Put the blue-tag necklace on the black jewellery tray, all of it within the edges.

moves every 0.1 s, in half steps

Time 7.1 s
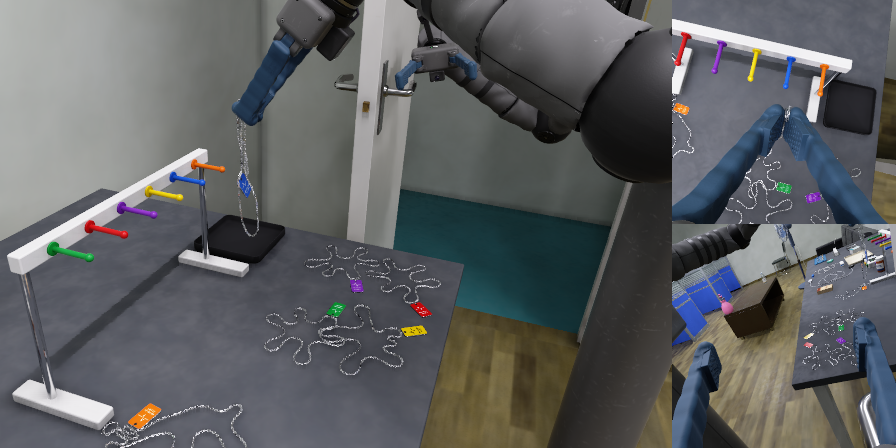C527 R551555520485507401404523516124e634589573 L475549416445582515526500597001e555522341

hold
hold
L500498500
hold
hold
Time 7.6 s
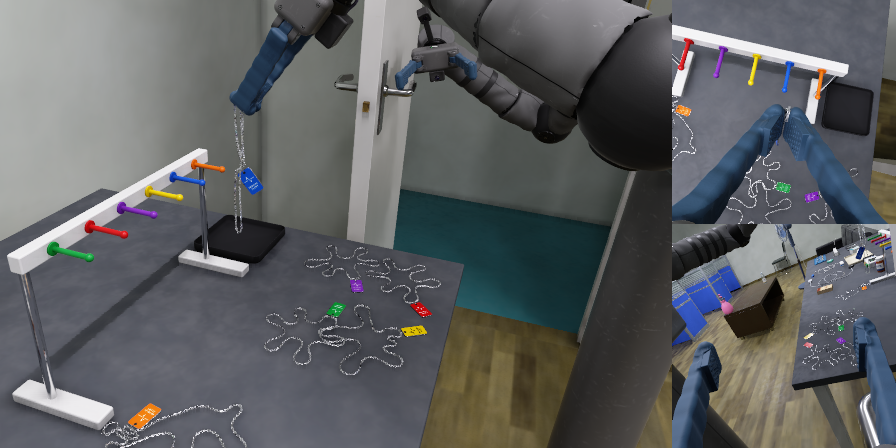C527 R551555520485507401404523516124e634589573 L474546417445582515526500597001e555520341

hold
hold
hold
hold
hold
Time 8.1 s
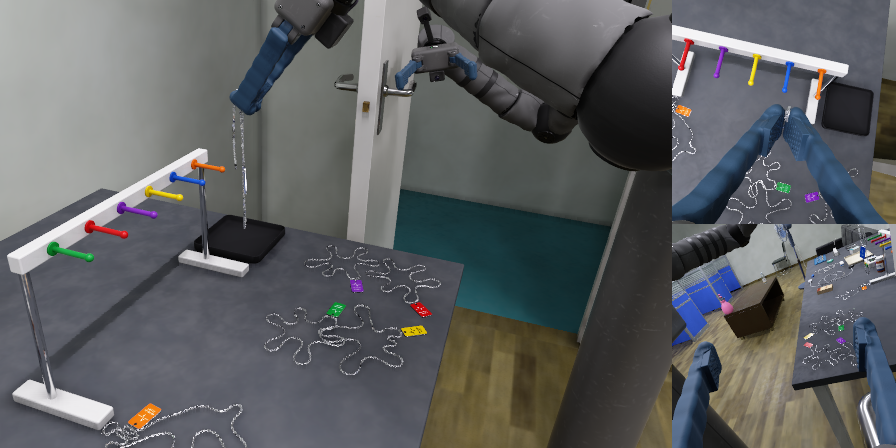C527 R551556520485507401404523516124e634589573 L474546417445582515526500597001e555520341

hold
hold
hold
hold
hold
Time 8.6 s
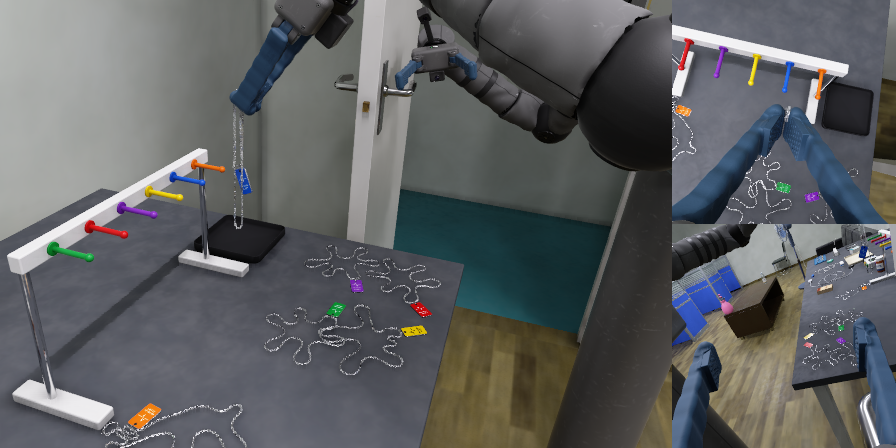C527 R551556520485507401404523516124e634589573 L474546417445582515526500597001e555520341

hold
hold
hold
hold
hold
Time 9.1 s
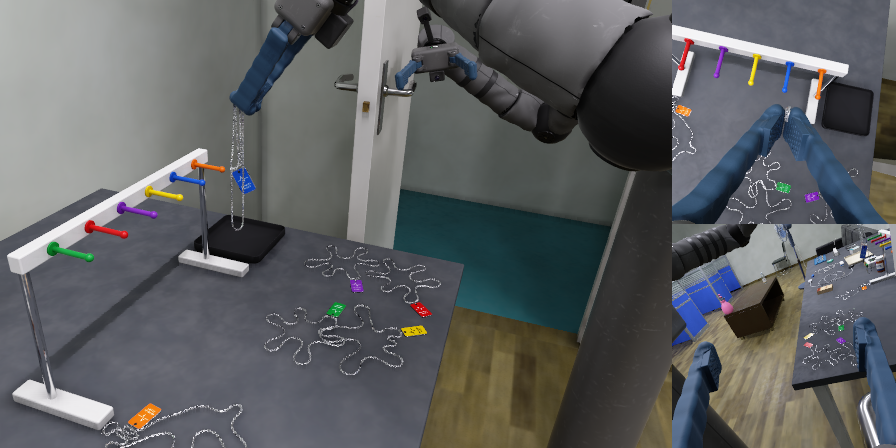C527 R551555520485507401404523516124e634589573 L474546417445582515526500597001e555520341

hold
hold
hold
hold
hold
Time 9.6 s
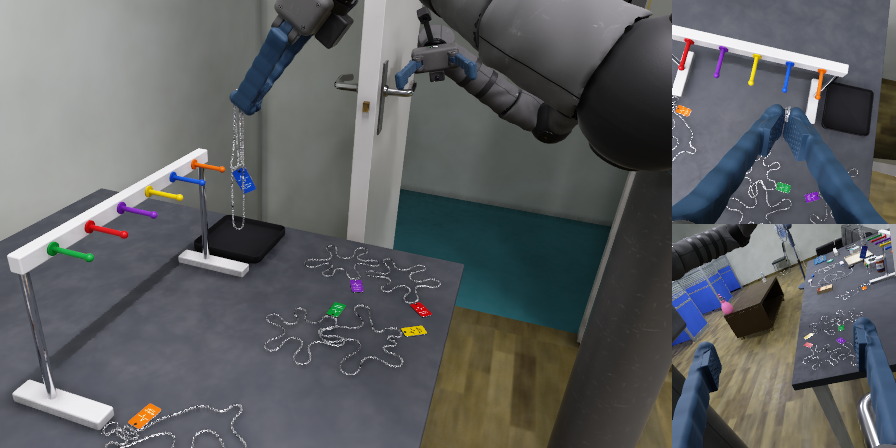C527 R551555520485507401404523516124e634589573 L474546417445582515526500597001e555520341

hold
hold
hold
hold
hold
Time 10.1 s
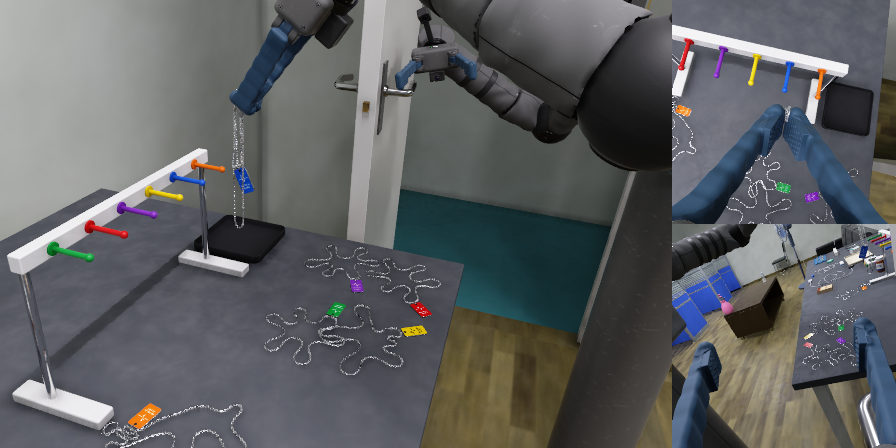C527 R551555520485507401404523516124e634589573 L474546417445582515526500597001e555520341

hold
hold
hold
hold
L505500509
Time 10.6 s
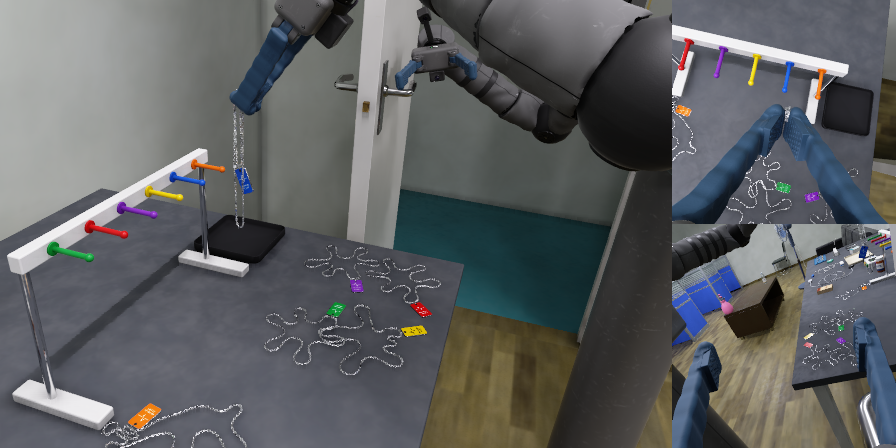C527 R551555520485507401404523516124e634589573 L474546417445582515526500597001e555520341

L509502519500502500500
L517504536
L519504550499504499500
L520506569
L515506581500504497500
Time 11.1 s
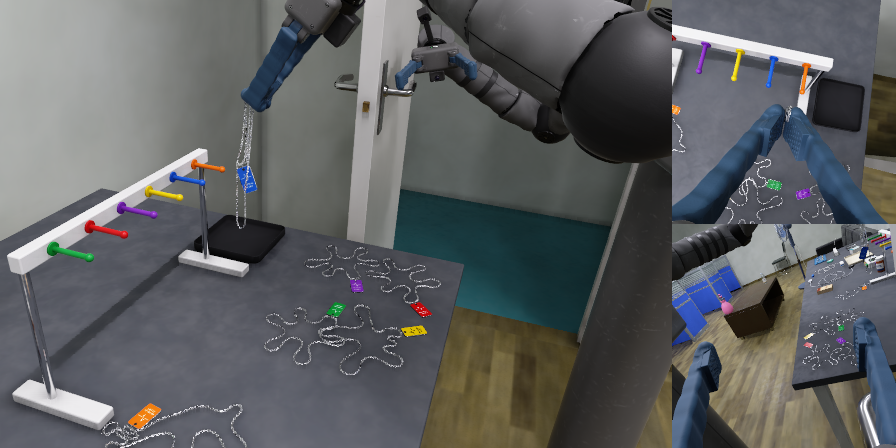C527 R551555520485507401404523516124e634589573 L477547423445582515528500596001e552520345

L506510598500506497500
L494510609500506497500
L479512617499508499500
L465512619499508499500e462482603
L451516613499508499500e466482605
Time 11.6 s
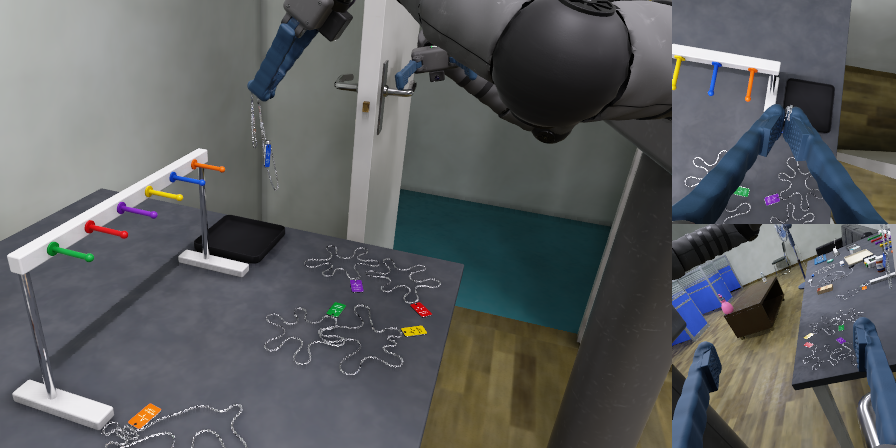C527 R551555520486507401404523516124e634589573 L475549446448583517532500595001e544519362

L446524604500508497500
L448538591500508497500
L453554579
L462572562500506500500
L470590547500506500500
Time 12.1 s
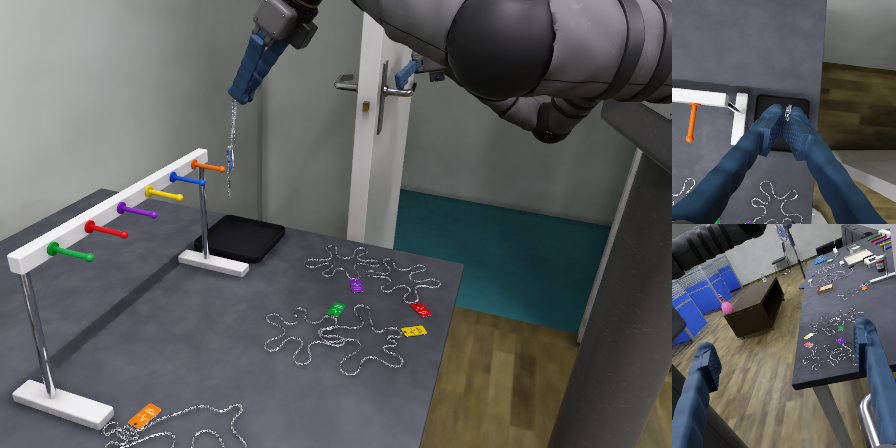C527 R551556520486507401404523516124e634589573 L465557464451585519537500593001e539520382

L482608528500506500500
L492620515500506500500
L501630504500506500500e507560496
L508634500
L514634495
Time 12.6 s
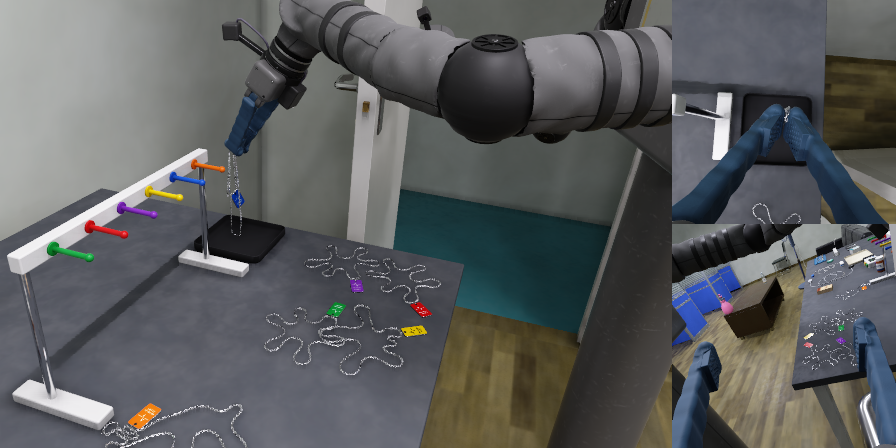C527 R551555520485507401404523516124e634589573 L463581468452585521540500592001e540532385

L520634492501502499500
L523624490
L523614487
L522596488e515544489
L519580491e509526492
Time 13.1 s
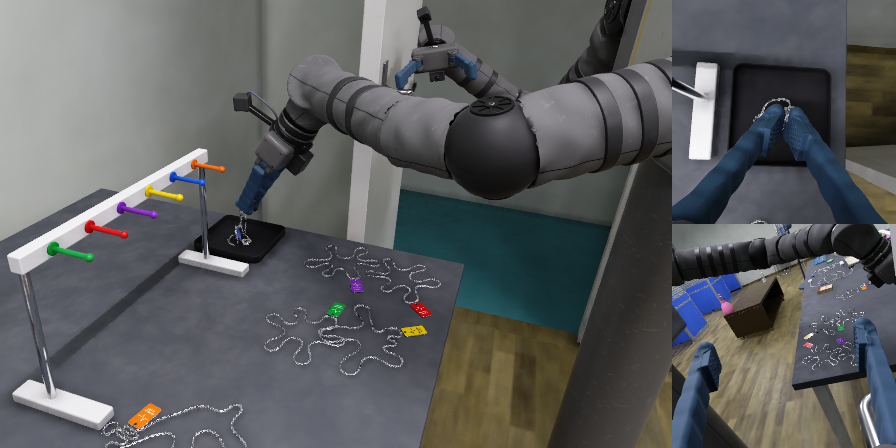C527 R551555520485507401404523516124e634589573 L467606466453585521541500591001e543545382

L514560495
L512544495
L507526496
hold
hold
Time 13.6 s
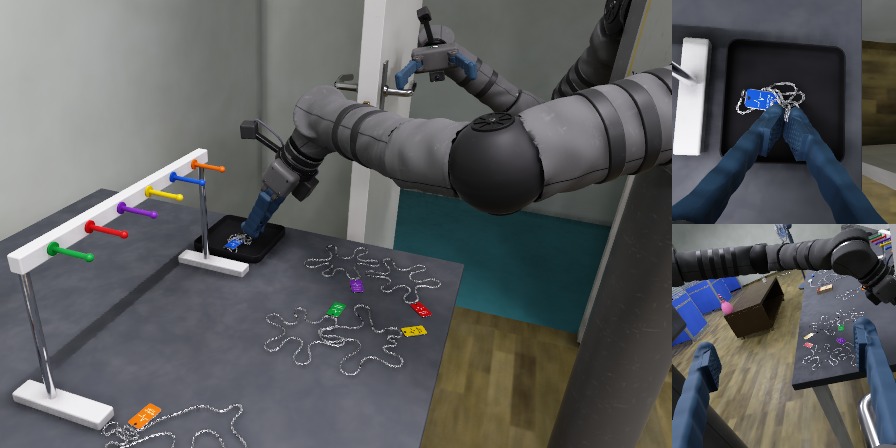C527 R551556520485507401404523516124e634589573 L469615465453585522541500591001e544548381

hold
hold
hold
hold
hold
hold
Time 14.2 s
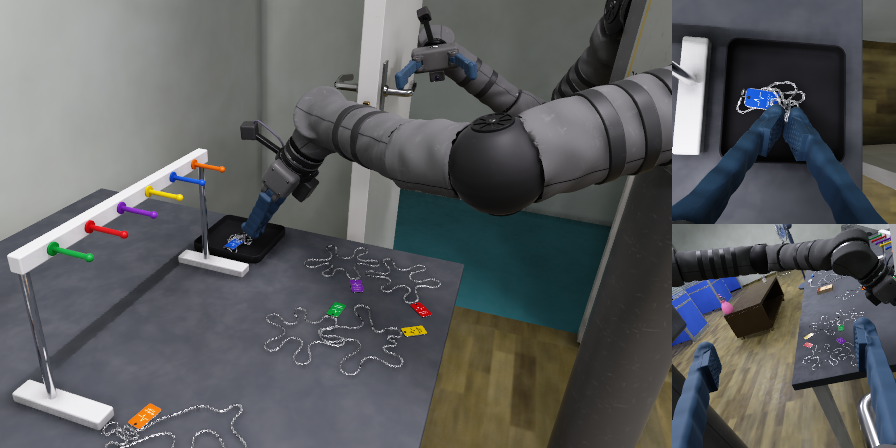C527 R551555520485507401404523516124e634589573 L469615465453585522541500591001e544548381

hold
hold
hold
hold
hold
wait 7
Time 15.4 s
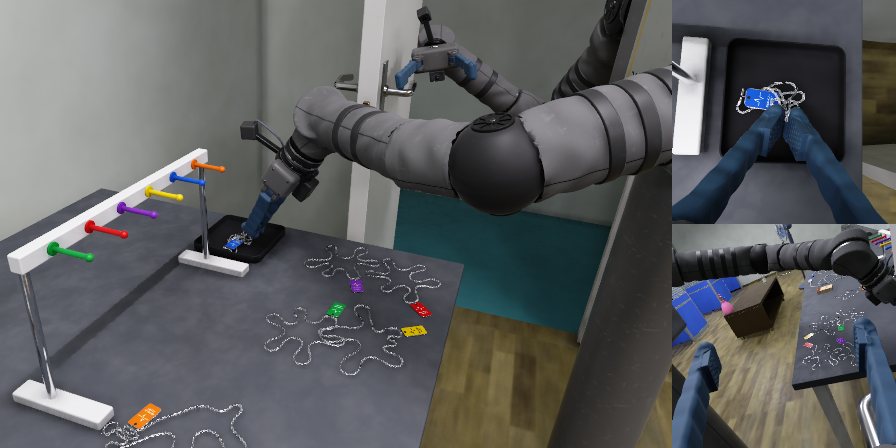C527 R551555520485507401404523516124e634589573 L469615465453585522541500591001e544548381

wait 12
L500500500500500500523
hold
hold
hold
hold
hold
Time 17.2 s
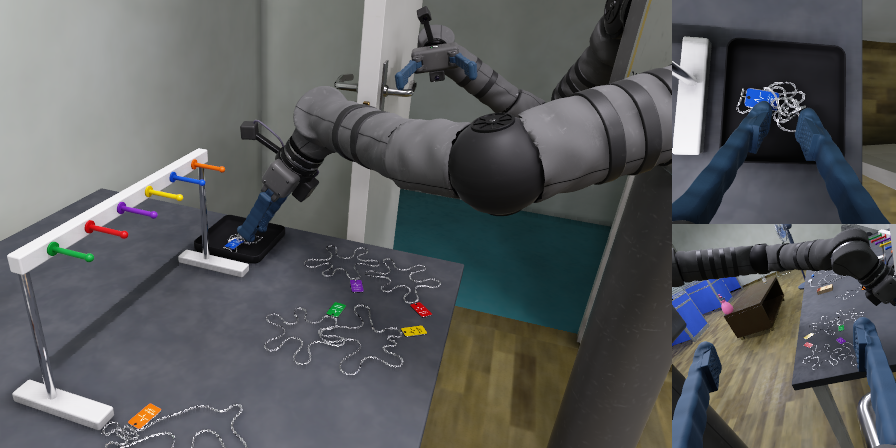C527 R551555520485507401404523516124e634589573 L469615465453585522541500591024e544548381

L500498500
L504482499
L512462495500500500536
L520430490
L528406486
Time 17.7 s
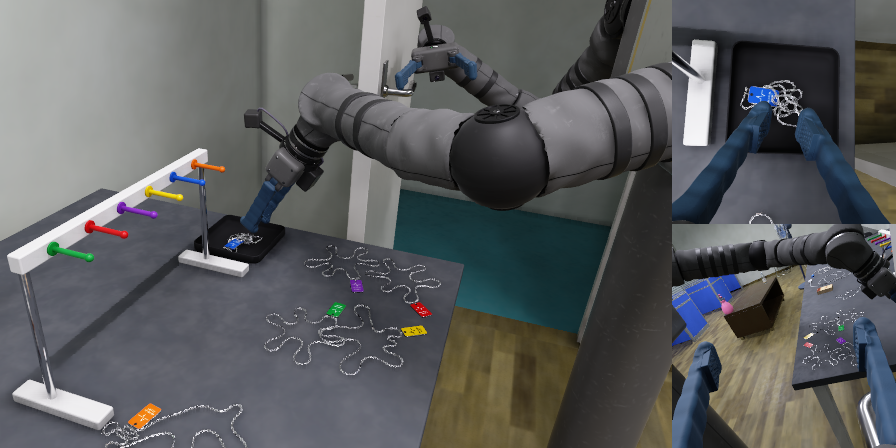C527 R551556520485507401404523516124e634589573 L471608464452585522541500591024e544546378

L532386484
L535384482499500499500
L532396484
L525416488
L517448492
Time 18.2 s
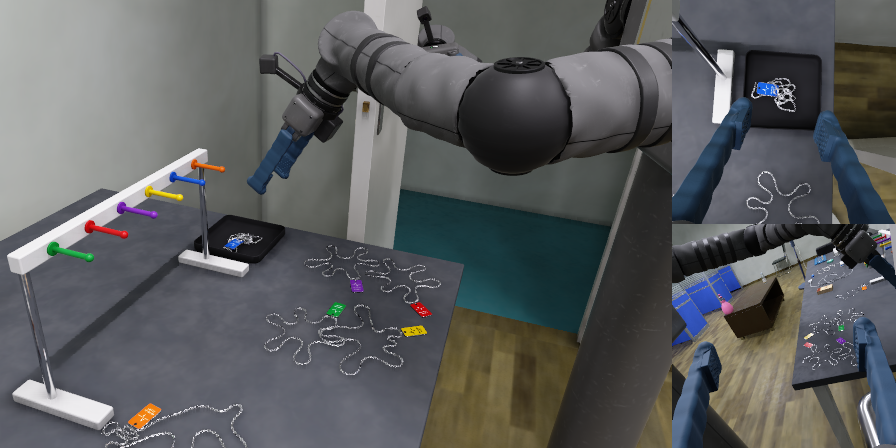C527 R551555520485507401404523516124e634589573 L477588461452585521541500591060e542533371

L509474498
hold
hold
hold
hold
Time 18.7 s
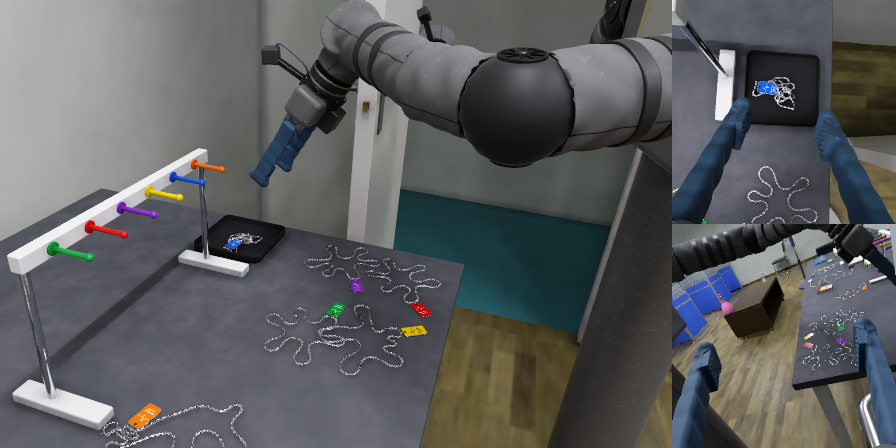C527 R551556520485507401404523516124e634589573 L478585461453586521541500591060e542531370

L500500500
hold
hold
hold
hold
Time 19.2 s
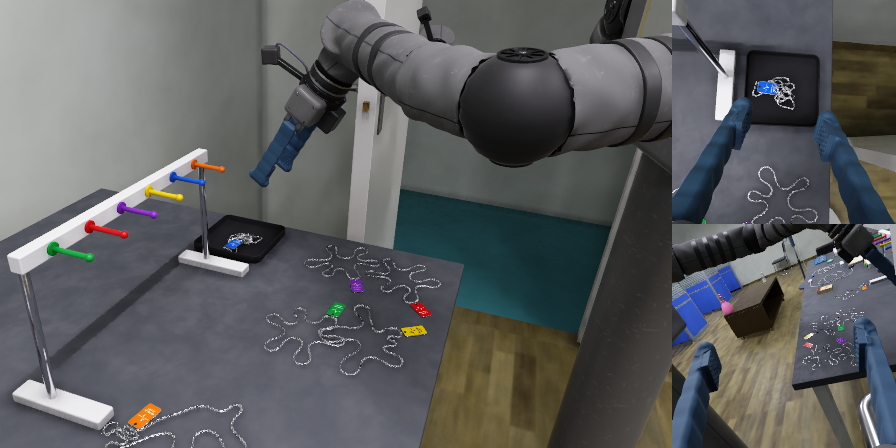C527 R551555520485507401404523516124e634589573 L478585461453586521541500591060e542531371

done
